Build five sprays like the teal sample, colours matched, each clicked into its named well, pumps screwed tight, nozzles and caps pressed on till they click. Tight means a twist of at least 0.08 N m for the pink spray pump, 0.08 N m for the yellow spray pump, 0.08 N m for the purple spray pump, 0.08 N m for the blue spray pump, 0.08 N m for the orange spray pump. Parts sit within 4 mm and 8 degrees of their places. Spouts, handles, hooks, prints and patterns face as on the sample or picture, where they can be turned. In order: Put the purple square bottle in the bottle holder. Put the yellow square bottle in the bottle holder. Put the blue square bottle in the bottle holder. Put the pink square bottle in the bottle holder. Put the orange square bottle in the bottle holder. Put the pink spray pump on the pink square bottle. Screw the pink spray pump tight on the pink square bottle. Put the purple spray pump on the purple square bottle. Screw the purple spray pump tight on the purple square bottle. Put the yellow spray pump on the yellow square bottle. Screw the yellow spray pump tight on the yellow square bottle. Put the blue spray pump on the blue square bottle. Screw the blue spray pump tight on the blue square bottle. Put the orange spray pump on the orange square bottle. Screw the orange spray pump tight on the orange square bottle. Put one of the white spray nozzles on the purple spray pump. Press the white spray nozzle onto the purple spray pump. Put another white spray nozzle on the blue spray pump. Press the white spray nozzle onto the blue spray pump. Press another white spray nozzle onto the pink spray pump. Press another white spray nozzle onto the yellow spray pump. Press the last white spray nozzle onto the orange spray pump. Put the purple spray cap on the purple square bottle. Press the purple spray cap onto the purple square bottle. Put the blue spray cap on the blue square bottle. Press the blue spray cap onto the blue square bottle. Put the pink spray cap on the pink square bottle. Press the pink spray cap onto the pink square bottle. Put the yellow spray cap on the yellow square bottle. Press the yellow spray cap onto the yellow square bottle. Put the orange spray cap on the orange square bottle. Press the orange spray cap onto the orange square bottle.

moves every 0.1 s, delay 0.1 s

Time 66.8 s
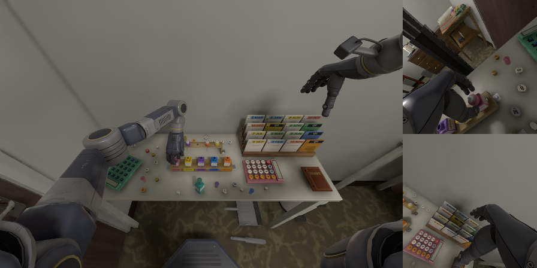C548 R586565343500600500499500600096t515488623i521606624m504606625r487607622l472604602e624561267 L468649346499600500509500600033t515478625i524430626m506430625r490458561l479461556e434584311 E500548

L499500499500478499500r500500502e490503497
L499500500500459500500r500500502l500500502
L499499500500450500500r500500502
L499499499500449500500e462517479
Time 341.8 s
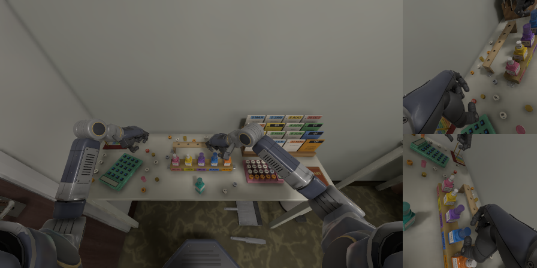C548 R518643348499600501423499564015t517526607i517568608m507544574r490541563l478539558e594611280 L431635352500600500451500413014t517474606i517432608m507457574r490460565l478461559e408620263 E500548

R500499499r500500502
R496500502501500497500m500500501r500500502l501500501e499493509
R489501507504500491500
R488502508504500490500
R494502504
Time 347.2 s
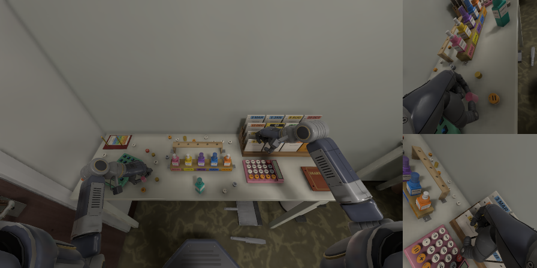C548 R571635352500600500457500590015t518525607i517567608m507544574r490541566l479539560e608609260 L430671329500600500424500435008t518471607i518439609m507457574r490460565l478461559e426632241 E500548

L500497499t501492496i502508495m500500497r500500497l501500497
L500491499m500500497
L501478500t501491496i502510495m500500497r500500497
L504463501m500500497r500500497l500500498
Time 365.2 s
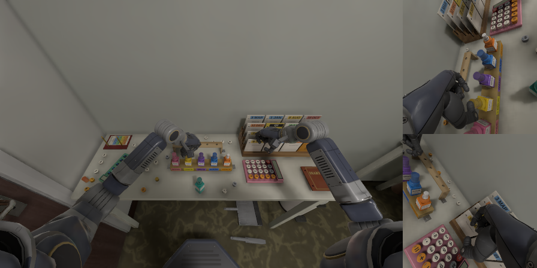C548 R571636353500600500457500590015t518525607i517567608m507544574r490541566l479539560e608609261 L487647351482598499425486435012t517472603i517432608m507457574r490459566l479461559e422617285 E500548

Lt501504506
L498512500501500499500t501505507
L499507500504501495500t501505508
L500502500506501492500t501506508
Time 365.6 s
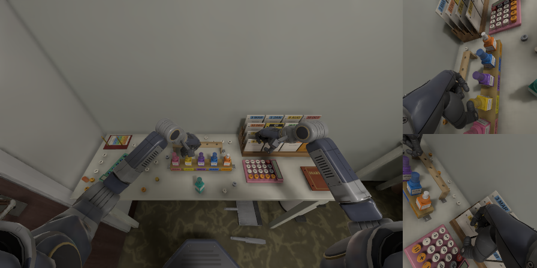C548 R571636353500600500457500590015t518525607i517567608m507544574r490541566l479539560e608609262 L486647351482598498425485435012t517471603i517432608m507457574r490459566l479461559e423617286 E500548

L500497500507501492500
L501494500508501492500t501505506
L500495499
L499498498502500498500
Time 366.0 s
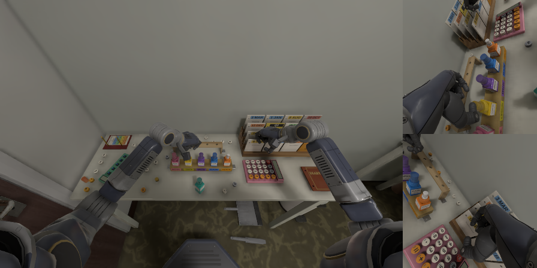C548 R571636353500600500457500590015t518525607i517567608m507544574r490541566l479539560e608609260 L488644351493599508423500436016t518475609i517432608m507457574r490459566l479461559e422620278 E500548

L499500498501500499500t499501500
Lt499500499
L499499499t499505499i500496500
L499495499t499505499
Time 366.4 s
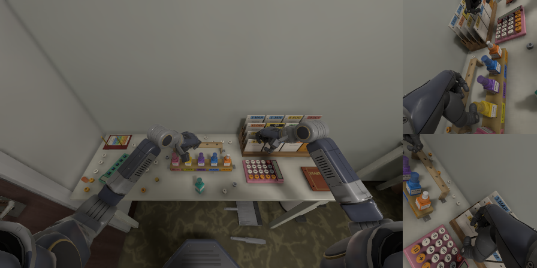C548 R571635352500600500457500590015t518525607i517567608m507544574r490541566l479539560e608609260 L488644351495599510423502436017t517476610i517432608m507457574r490459566l479461559e422621277 E500548

L496491499500499500500t500502497
L478493495500495500500t500499497
L459497492501490500500t500498498
L450499490501488501500
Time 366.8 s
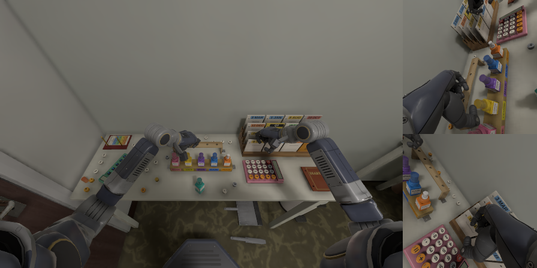C548 R571636352500600500457500590015t518525607i517567608m507544574r490541566l479539560e608609260 L484641350494599510426502433022t517479607i517428608m507457574r490459566l479461559e420622275 E500548

L449500490501488501500e493509471
L450500490500488501500e495507472
L450500491500489502500
L450501491500489502500
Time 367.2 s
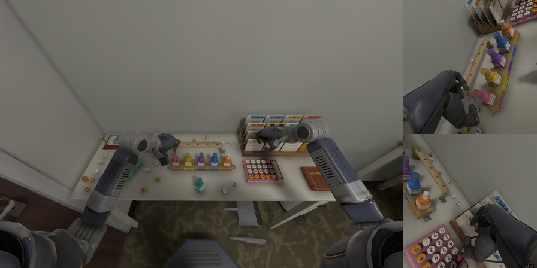C548 R571635352500600500457500590015t518525607i517567608m507544574r490541566l479539560e608608260 L465641347492599510437503422021t517478607i517428608m507457574r490459566l479461559e418626261 E500548

L450501490500488501500
L450501490500488501500
L450501490500488502500
L450502491500488502500e500502487
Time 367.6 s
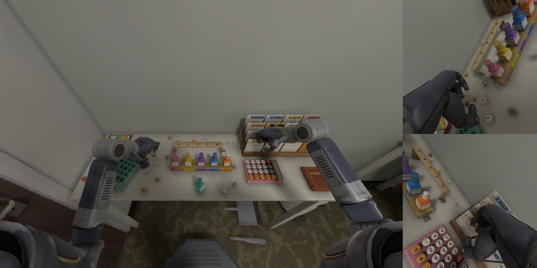C548 R571636352500600500457500590015t518525607i517567608m507544574r490541566l479539560e608609260 L440642342489599508454502411021t517478607i517428608m507457574r490459566l479461559e421630250 E500548

L450503491500488501500e498501489
L450503491500488501500e498500491
L451503490500488502500
L451504490500488502500
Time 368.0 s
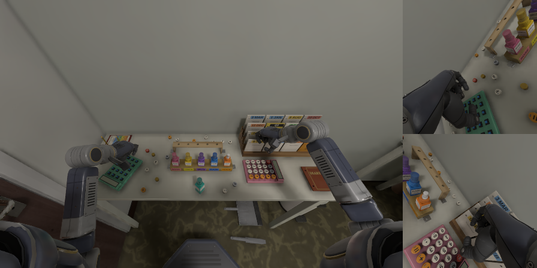C548 R571635352500600500457500590015t518525607i517567608m507544574r490541566l479539560e608608260 L418643338486599506471502404021t517478607i517428608m507457574r490459566l479461559e421630244 E500548

L451505491500488501500
L450506491500488501500
L451507491499488502500
L451508491499488502500e489495497
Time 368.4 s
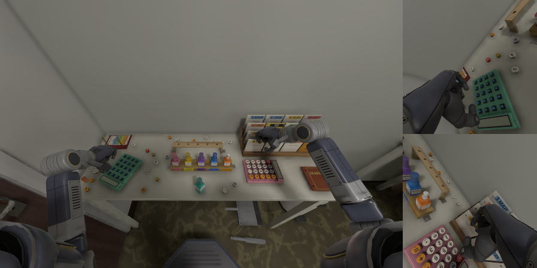C548 R571635352500600500457500590015t518525607i517567608m507544574r490541566l479539560e608609261 L396645334483599503489501401021t517478607i517428608m507457574r490459566l479461559e420630242 E500548

L451510491500488502500e489495497
L452513491500488502500e491496498
L454516491500488501500e492496499
L457522491500488501500
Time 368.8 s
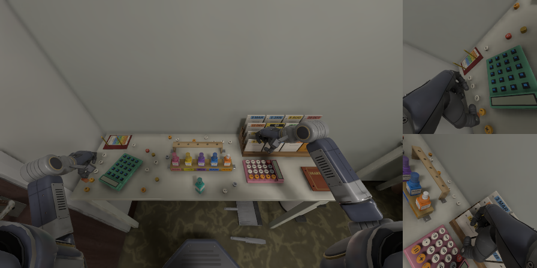C548 R571635352500600500457500590015t518525607i517567608m507544574r490541566l479539560e609609261 L375650330481598499507500400021t517478607i517428608m507457574r490459566l479461559e416628241 E500548

L462527493500489502500
L476527495500491502500
L489523497500494501500
L498514499500497501500
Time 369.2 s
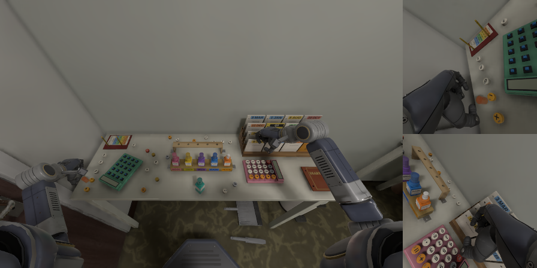C548 R571635352500600500457500590015t518525607i517567608m507544574r490541566l479539560e609609261 L358661327480598495524500403021t517478607i517428608m507457574r490459566l479461559e415627242 E500548

hold
hold
hold
hold
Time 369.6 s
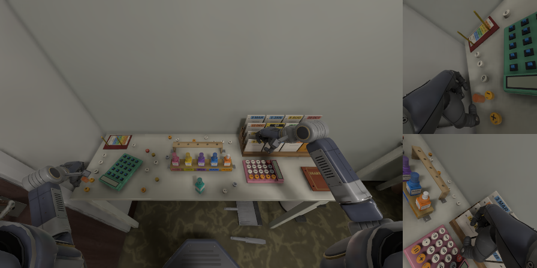C548 R571636352500600500457500590015t518525607i517567608m507544574r490541566l479539560e609609261 L358665327479598494526500404021t517478607i517428608m507457574r490459566l479461559e416628242 E500548

L500500499
L500504499t500495500i500505500
L500511499500500499500
L501514499i500505500
L500512499i501505500
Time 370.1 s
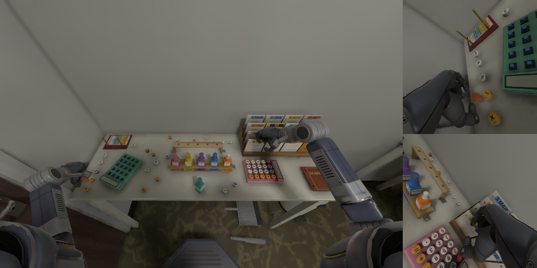C548 R571636352500600500457500590015t518525607i517567608m507544574r490541566l479539560e609609261 L358667327480598494526500404016t517475607i517432608m507457574r490459566l479461559e416628242 E500548

L500507499i501505500
Lt501498500i501505500
L501500499t501497499i501505500
Lt500496499i500505500
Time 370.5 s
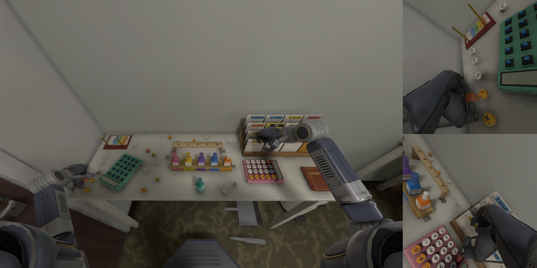C548 R571636352500600500457500590015t518525607i517567608m507544574r490541566l479539560e609609260 L358671327480598494526500403011t517473607i518437608m507457574r490459566l479461559e417629242 E500548

Lt500500499i500501499
Lt500496498i500504497m500500499r500500499l500500499
L500496499t501493497i501507496m500500497r500500497l501500497
L500490499t501491497i502508496
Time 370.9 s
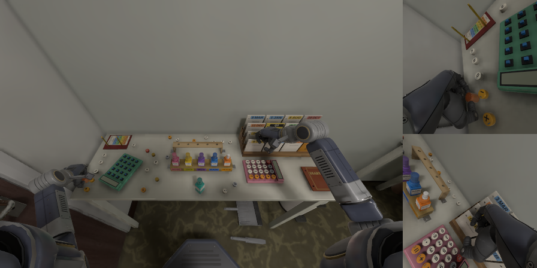C548 R571636352500600500457500590015t518525607i517567608m507544574r490541566l479539560e609609261 L358671327480598494526500403009t517471606i518439607m507457574r490459565l479461559e417629242 E500548

L504478500501502500500t501491497i502510496m500500497r500500497
L514465500500506500500m500500497r500500497l501500497e494497497
L525461501500508500500m500500497
L535466503500509500500m500500497r500500497
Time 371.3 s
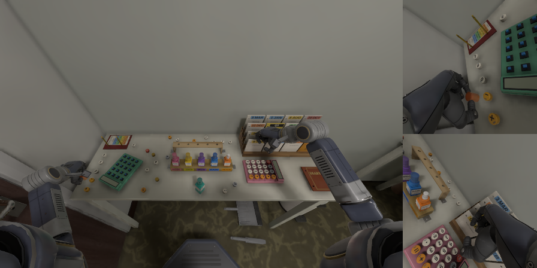C548 R571636352500600500457500590015t518525607i517567608m507544574r490541566l479539560e609609260 L361662327480598496522500402007t518469607i519439608m507456570r490459562l479461556e416628241 E500548

L543473504500509500500m500500497r500499497l500500498
L547478505500509500500
L548482505500509499500m500500497r500499497l500499498
L548486505499509499500e507503501
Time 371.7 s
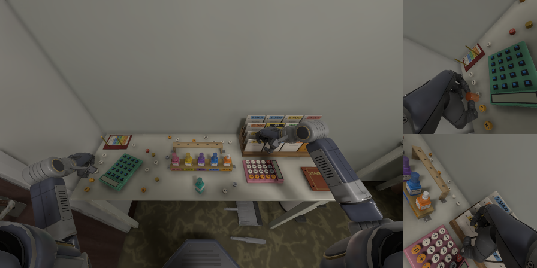C548 R571636353500600500457500590015t518525607i517567608m507544574r490541566l479539560e609609261 L376650329479598498510501401007t518469607i518439608m507456567r490459559l479461553e420630241 E500548

L549488505499509500500e506503501
L549489504500509500500i502511494m500499498r499499499l500499499e507503502
L549490504500509499500
L550492505500509499500
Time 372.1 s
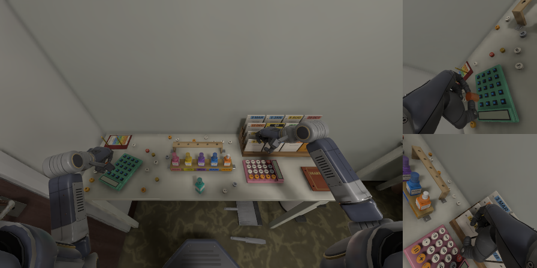C548 R571635352500600500457500590015t518525607i517567608m507544574r490541566l479539560e608609261 L400643332479598501495500400007t518469607i519439608m507456564r490458557l479460552e424631241 E500548

L550493505500509500500
L551494505500509500500
L550494505500509500500r500499499l500499500
L550495505500509499500e495497511
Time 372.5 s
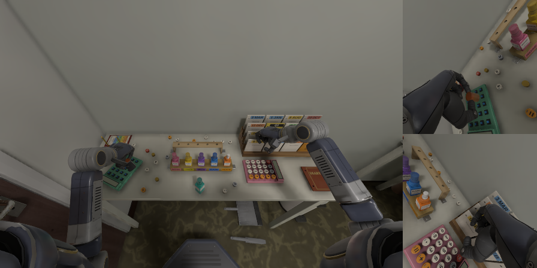C548 R571635352500600500457500590015t518525607i517567608m507544574r490541566l479539560e608608261 L422640335479598504481500402007t518469607i519439608m507455563r490458556l479459551e427632244 E500548

L550495505500509499500e492496513
L549496505500509500500e492496517
L550497505500509500500e493496521
L550497505500509499500e494494525
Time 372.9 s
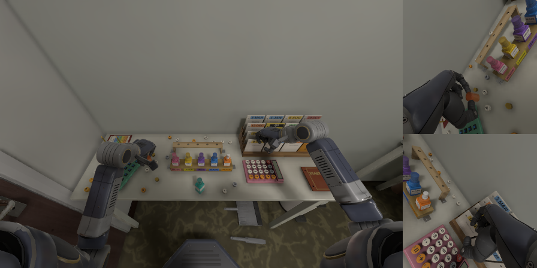C548 R571636352500600500457500590015t518525607i517567608m507544574r490541566l479539560e608609260 L444638338480598506468500405007t518469607i519439608m507455563r490457556l478458551e424631250 E500548

L550497505500509499500e495493528
L550497504501509500500e498492530
L550498504501509500500e501491532
L550498505500509499500
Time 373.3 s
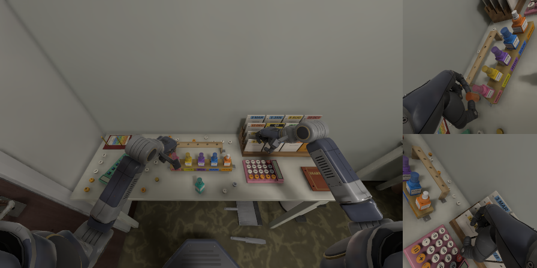C548 R571636352500600500457500590015t518525607i517567608m507544574r490541566l479539560e608609260 L467637340481598509455500411007t518469607i519439608m507455563r490457556l478458551e422628262 E500548

L550498505500509499500
L550498505500509499500
L550499505501509499500
L550499504501509499500
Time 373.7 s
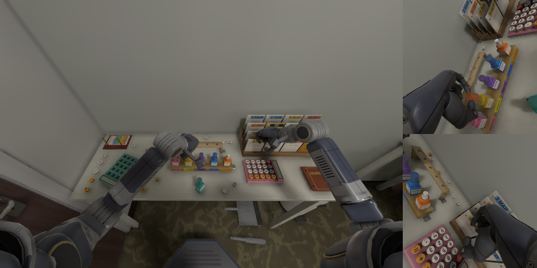C548 R571635352500600500457500590015t518525607i517567608m507544574r490541566l479539560e608608260 L489636343483598511443499418007t518469607i519439608m507455563r490457556l478458551e426623277 E500548

L550499504500510500500e520484530
L549500505500509500500e522482529
L549501505501509499500
L549502505501509499500
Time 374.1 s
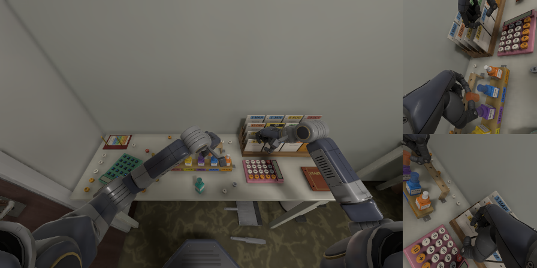C548 R571635352500600500457500590015t518525607i517567608m507544574r490541566l479539560e608609260 L512637346484598513433499426007t518469607i519439608m507455563r490457556l478458551e436616291 E500548

L542504504500508499500
L529508502500506499500
L515508501
L504503500501501499500
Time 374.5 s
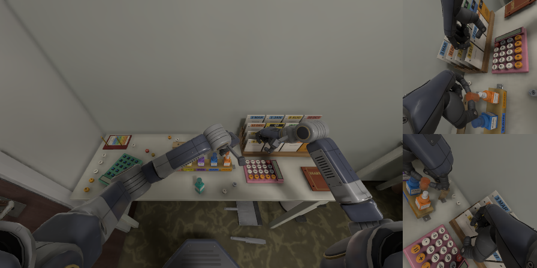C548 R571636352500600500457500590015t518525607i517567608m507544574r490541566l479539560e608609260 L530639348486598515424499435007t518469607i519439608m507455563r490457556l478458551e447611297 E500548

hold
L498500499
hold
hold
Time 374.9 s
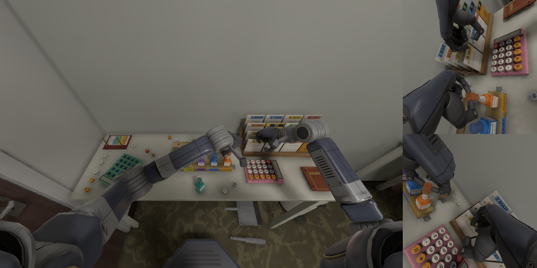C548 R571635352500600500457500590015t518525607i517567608m507544574r490541566l479539560e608609260 L532640348487598516424500435007t518469607i519439608m507455563r490457556l478458551e448611297 E500548

L498501500
L497503500501500499500
L498507499
L499510498
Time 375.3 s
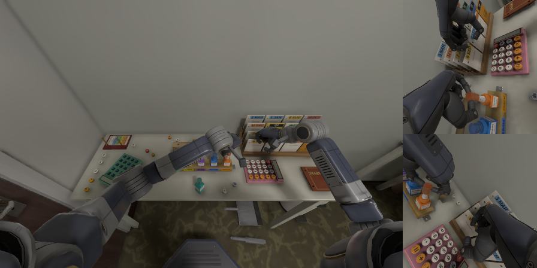C548 R571636352500600500457500590015t518525607i517567608m507544574r490541566l479539560e608609260 L531641349487598516424501435007t518469607i519439608m507455563r490457556l478458551e447612297 E500548

L499510499
L499509499
L499507499
L499505499
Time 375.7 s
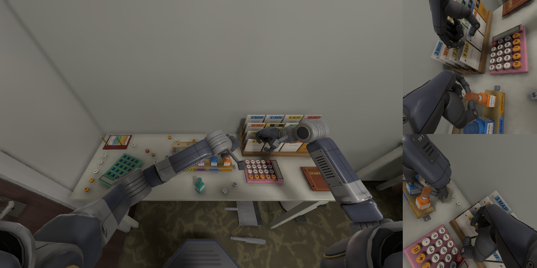C548 R571636352500600500457500590015t518525607i517567608m507544574r490541566l479539560e608609260 L531645349488598517424502435007t518469607i519439608m507455563r490457556l478458551e447613295 E500548

L499503499
L499502499
hold
hold
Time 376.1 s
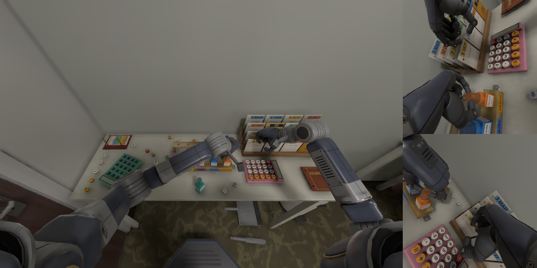C548 R571636352500600500457500590015t518525607i517567608m507544574r490541566l479539560e608609260 L531647349488598517424501435007t518469607i519439608m507455563r490457556l478458551e447614294 E500548

Lt501494497i500508495
Lt500498499i500503499
Lt500501500i500499500
Lt500502500i501498500
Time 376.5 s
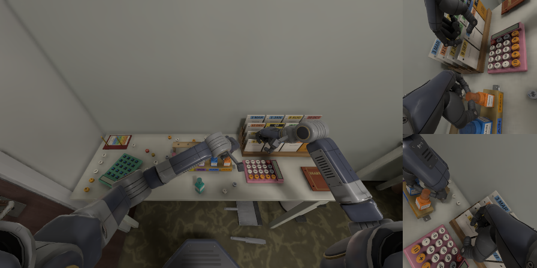C548 R571636352500600500457500590015t518525607i517567608m507544574r490541566l479539560e608609260 L531647349488598517424501435007t518469607i518439608m507455563r490457556l478458551e447614294 E500548

Lt500504500i501497500
Lt499505500i500496500
Lt499505500i499495500m500501505r500502504l500502504
Lt499501500m500502507r500501504l500501503
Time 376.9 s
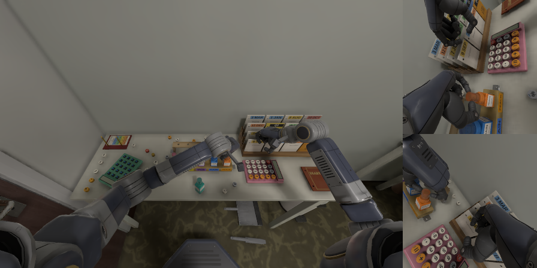C548 R571636352500600500457500590015t518525607i517567608m507544574r490541566l479539560e608609260 L531647349488598517424501435013t518473607i519435608m507455563r490457556l478458551e447614294 E500548

L499498499i499499499m500502508r500502507l501502506
L499491499i499500499m500500506l501500503
L499485499m499499505r500500504l500500503e499493507
L500489499r500500502l500500502
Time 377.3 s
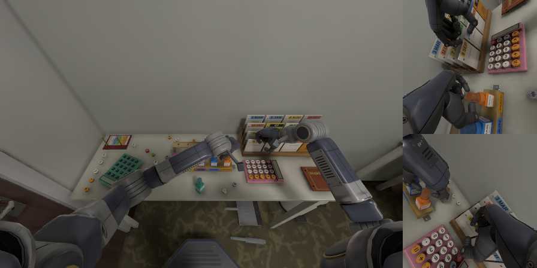C548 R571636352500600500457500590015t518525607i517567608m507544574r490541566l479539560e608609260 L531646349488598517424501435014t517474607i518432608m507458571r490459562l479460556e447614295 E500548

L499496499r500500502
hold
Lr500500502l501500501
L500500500499500500500
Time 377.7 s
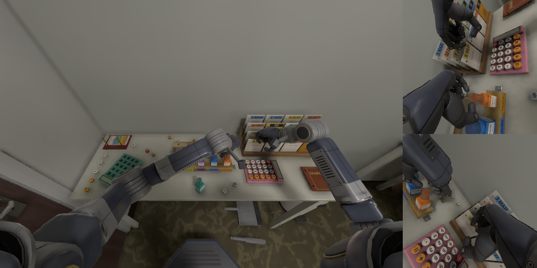C548 R571636352500600500457500590015t518525607i517567608m507544574r490541566l479539560e608609260 L531643349488598517424501435015t517474607i517432607m506456574r490459565l478460558e446612296 E500548

L506501504494500499500
L511501507489500498500r500501500l500501501
L508502505491500498500
L502503501
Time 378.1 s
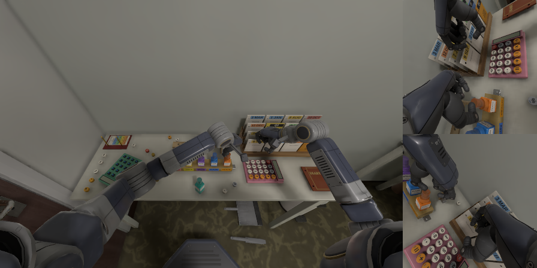C548 R571636352500600500457500590015t518525607i517567608m507544574r490541566l479539560e608609260 L535644350489599506424496435015t517474607i517432607m506456574r490460566l479461559e450609299 E500548

L499504499499500501500
L497506498498500503500
L497508498496499504500
L497511499496499504500t501501501
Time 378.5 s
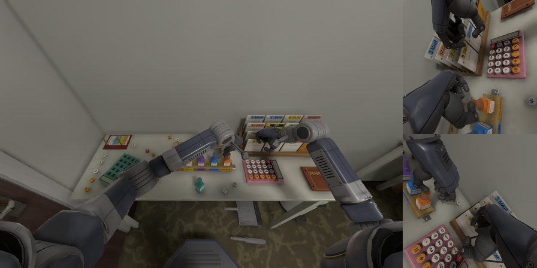C548 R571635352500600500457500590015t518525607i517567608m507544574r490541566l479539560e608609260 L535645351488599503424493436014t517473606i517432607m506456574r490460566l478461560e452608300 E500548

L496512499497499504500
L496514498497500504500
L496515499498500503500
L496515499t502503505
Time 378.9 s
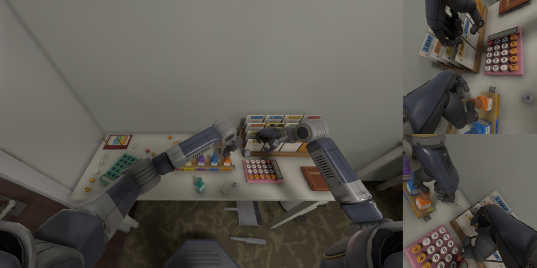C548 R571635353500600500457500590015t518525607i517567608m507544574r490541566l479539560e608609261 L534647351483598498425486436013t516472603i517432607m506456574r490460566l478461560e454606302 E500548

hold
L498513500501500499500t502504507
L499508499504500496500t502505507
L499503499506500493500t501505507
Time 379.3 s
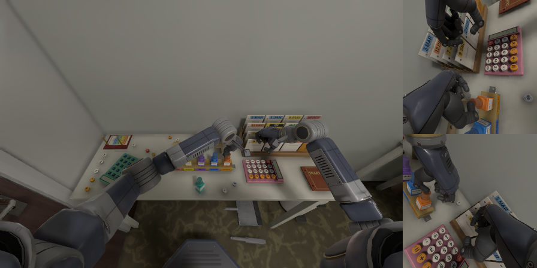C548 R571636353500600500457500590015t518525607i517567608m507544574r490541566l479539560e608609262 L535646351483599499425487436013t517472603i517432607m506456574r490460566l478461560e455606302 E500548

L500497499507501491500t501505507
L501493499508501492500
L500495499505501495500
L499498498
